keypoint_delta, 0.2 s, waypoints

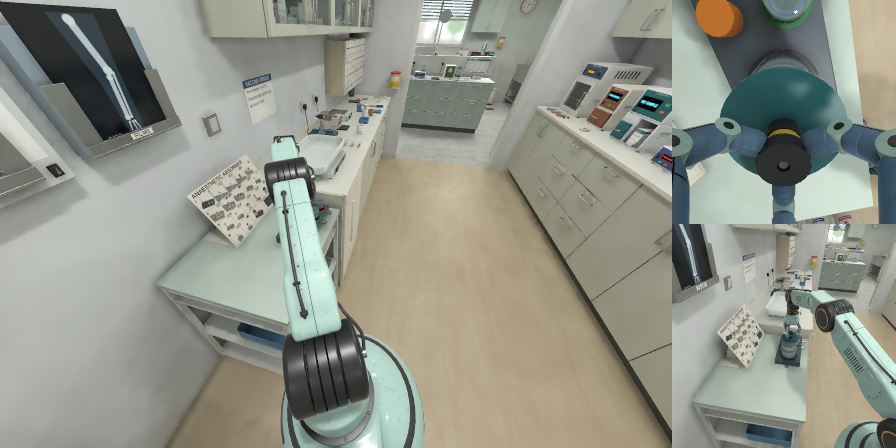R -184 571 796, 0 100 -1, 45 -1 -89, 28, tips 0 -22 131, 19 11 132, -19 10 132. Base. Head -89 41. Camera 774, 0 66 75, 100 0 0

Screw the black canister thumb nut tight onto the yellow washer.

R500499501499500505499500495t500498500i502501500m498501500 B500500500 E500500
